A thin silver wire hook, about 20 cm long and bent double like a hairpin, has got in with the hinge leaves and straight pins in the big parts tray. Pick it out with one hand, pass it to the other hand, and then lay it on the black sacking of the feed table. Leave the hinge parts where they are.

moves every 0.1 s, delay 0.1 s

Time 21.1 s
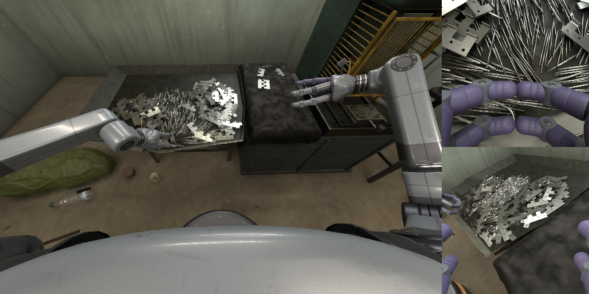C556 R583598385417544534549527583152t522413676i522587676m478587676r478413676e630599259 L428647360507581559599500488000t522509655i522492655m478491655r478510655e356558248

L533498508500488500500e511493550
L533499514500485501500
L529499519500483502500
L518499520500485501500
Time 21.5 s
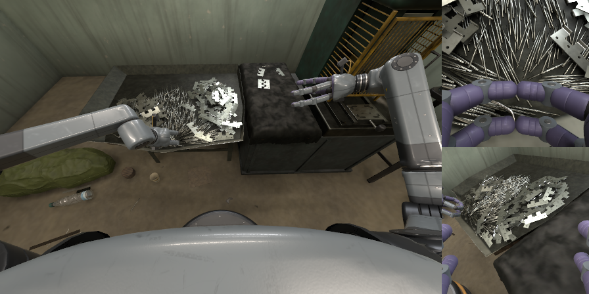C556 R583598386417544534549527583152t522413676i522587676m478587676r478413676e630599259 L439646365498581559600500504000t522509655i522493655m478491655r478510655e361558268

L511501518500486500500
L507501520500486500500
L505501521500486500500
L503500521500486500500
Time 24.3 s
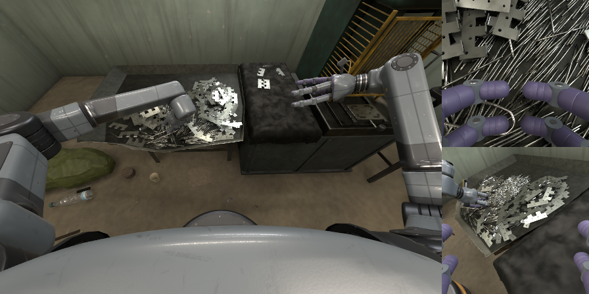C556 R583598385417544534549527583152t522413676i522587676m478587676r478413676e630599259 L438653393459581543573500568014t522516656i522484656m478483656r478516656e385568300

Lt500500501
hold
L500499500
L500495500499502500500
L500491500497506500500
L499487500494513501500
L499485499491520501500e488486492
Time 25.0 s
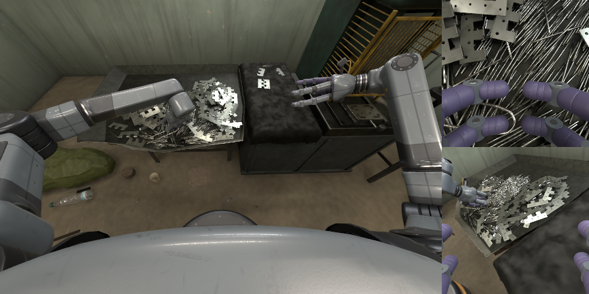C556 R583598385417544534548527583152t522413676i522587676m478587676r478413676e630599259 L438651393462582543577502563014t522516656i522484656m478483656r478516656e384567299

L498486498490524501500
L498488497490524501500
L498490497490524501500
L498491497489524501500
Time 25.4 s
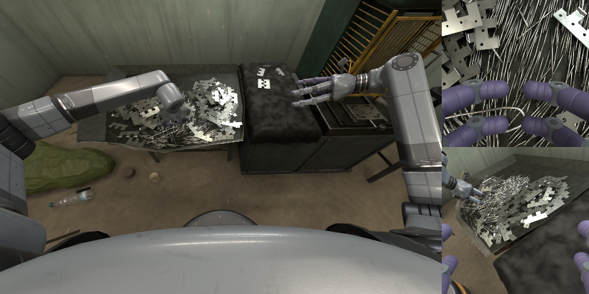C556 R583598385417544534548527583152t522413676i522587676m478587676r478413676e630599259 L438645392475587542594511532014t522516656i522484656m478483656r478516656e379562295

L498492495489524501500
L497494494490524501500
L497496494490525501500
L497497494489525501500
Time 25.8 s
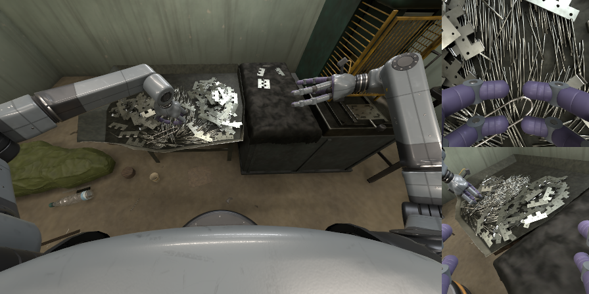C556 R583598386417544534548527583152t522413676i522587676m478587676r478413676e630599259 L437642389489594533598515489014t522516656i522484656m478483656r478516656e374559290

L498498493489524501500
L497499492490524501500
L497500492490524501500
L497501492489524501500
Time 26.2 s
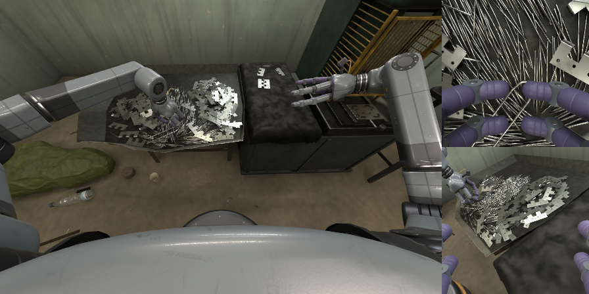C556 R583598385417544534548527583152t522413676i522587676m478587676r478413676e630599259 L436642385497597522589513456014t522516656i522484656m478483656r478516656e373559289

L499502492489524501500
L498503491490524502500
L497505490491522502500
L498506490492519501500e504499505
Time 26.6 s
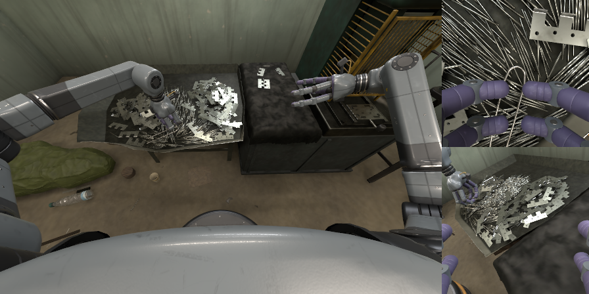C556 R583598385417544534549527583152t522413676i522587676m478587676r478413676e630599259 L435643381500600507567506426014t522516656i522484656m478483656r478516656e375560291

L499507492494513500500
L499507494497507500500
hold
L499501499
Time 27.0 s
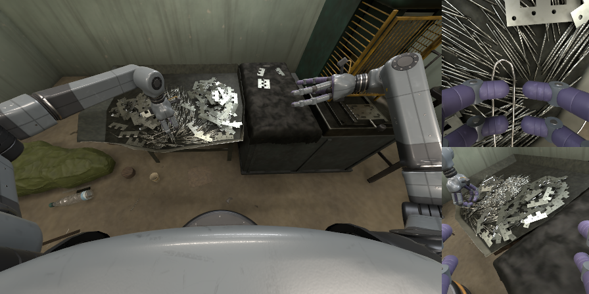C556 R583598385417544534549527583152t522413676i522587676m478587676r478413676e630599259 L435646378500600500554500416014t522516656i522484656m478483656r478516656e376560292

hold
hold
L501506502502498502500
L502512503504496503500
L503519503505496503500
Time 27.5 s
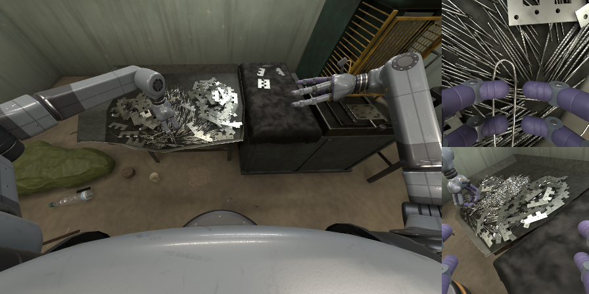C556 R583598385417544534549527583152t522413676i522587676m478587676r478413676e630599259 L435648378498600503556504417014t522516656i522484656m478483656r478516656e376560292

L503522504504497503500
L502521502502498502500
L501516501
L500510500501500500500
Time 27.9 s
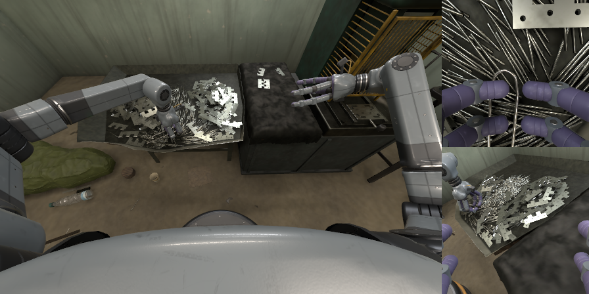C556 R583598385417544534549527583152t522413676i522587676m478587676r478413676e630599259 L436657379494600506559508419014t522516656i522484656m478483656r478516656e378563294

L500505500
L500502500
hold
hold
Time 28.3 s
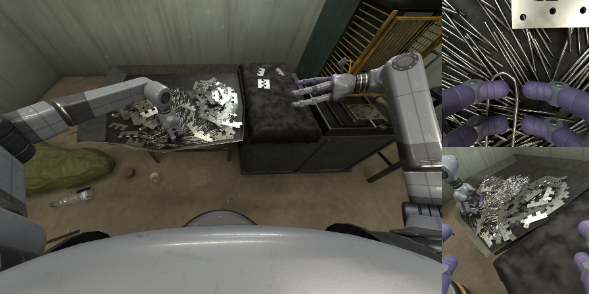C556 R583598386417544534549527583152t522413676i522587676m478587676r478413676e630599259 L436658380495600507559509419014t522516656i522484656m478483656r478516656e378564294

hold
hold
hold
Lt500495500i500505500m500505501r500496501
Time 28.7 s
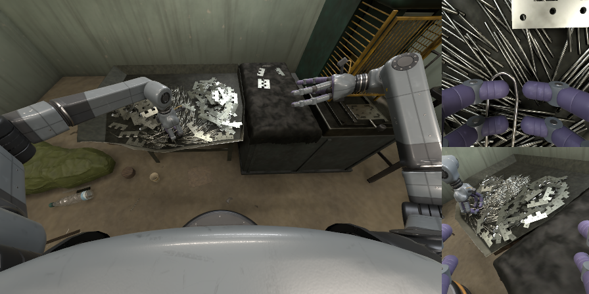C556 R583598386417544534549527583152t522413676i522587676m478587676r478413676e630599259 L436658380495600507559509419014t522516656i522484656m478483656r478516656e378564294

Lm500505500
L500502500t500495500i500505500m500505500r500495501
Lt500496500i500505500m500506500r500495500
Lt500496500i500505500m500505500r500494500
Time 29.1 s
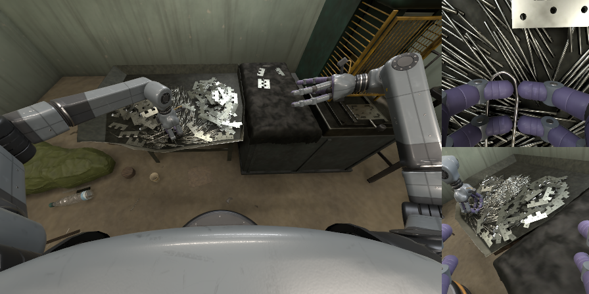C556 R583598385417544534549527583152t522413676i522587676m478587676r478413676e630599259 L436659380495600507559509419002t522510656i522489656m478489656r478511656e378564294

Lt500499500i500502500m500502500r500495500
Lt500500498i500503498m500502498r500498498
Lt500498497i500505496m500506496r500496496
Lt500496496i500507495m500508494r500494495
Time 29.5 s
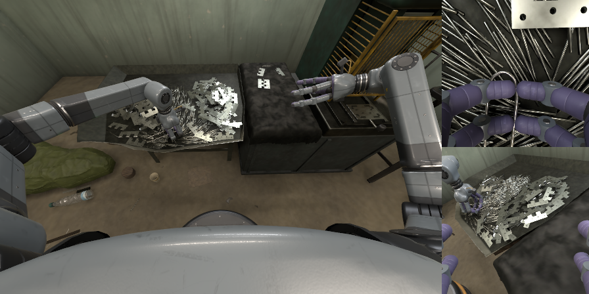C556 R583598386417544534549527583152t522413676i522587676m478587676r478413676e630599259 L436659380495600507559509419000t522510656i522491656m478490656r478509656e378564294

Lm500507495
Lt500498499i500503498m500505497r500496498
Li500502499m500503499r500497499
Lt500499501
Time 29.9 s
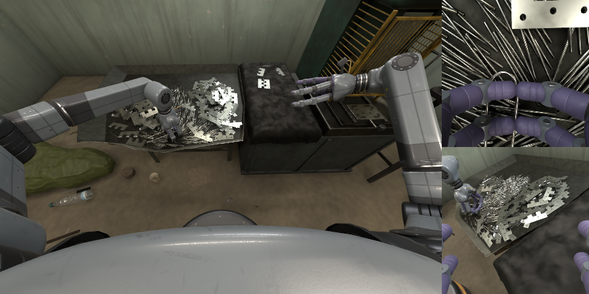C556 R583598386417544534549527583152t522413676i522587676m478587676r478413676e630599259 L436659380495600507559509419000t522509654i522492655m478491654r478509655e378564294

hold
hold
hold
hold
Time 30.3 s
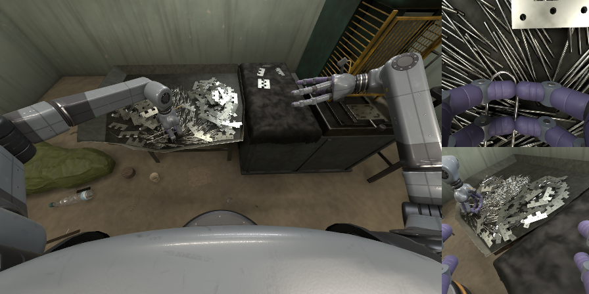C556 R583598386417544534549527583152t522413676i522587676m478587676r478413676e630599259 L436659380494600507558509419000t522509655i522492656m478491655r478509655e378564294

L499498500
L499495500
L500491500
L500487500
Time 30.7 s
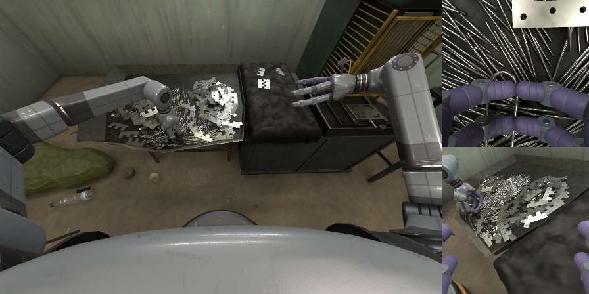C556 R583598385417544534549527583152t522413676i522587676m478587676r478413676e630599259 L436657380495600507558509419000t522508655i522492656m478491655r478508655e378563293

L500482500
L500478500
L501476500
L501475500
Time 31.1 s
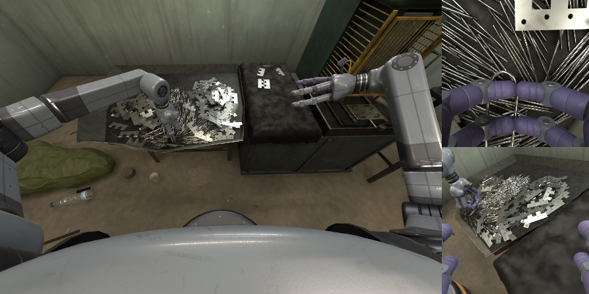C556 R583598385417544534548527583152t522413676i522587676m478587676r478413676e630599259 L436648380495600507559509419000t522508655i522492656m478491655r478508655e376560292

L500479500i500503497
L500486500
L500493500
hold
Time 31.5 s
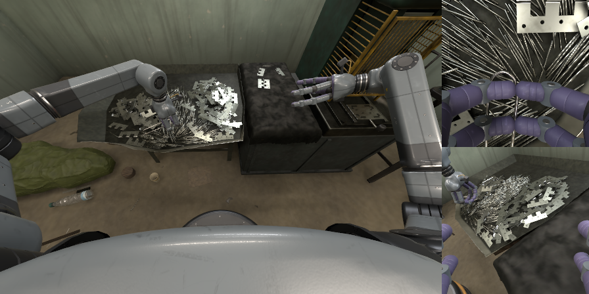C556 R583598385417544534548527583152t522413676i522587676m478587676r478413676e630599259 L436641380495600507558509419000t522508655i522491655m478491655r478508655e376558292

hold
hold
R499500499t500508500i500492500m500492500r500508500 L500496500500499500500
R498500499499501500500t500512500i500488500m500488500r500512500 L501491500500499499500
R496500498498503500500t500511500i500489500m500489500r500511500 L504484500500498497500
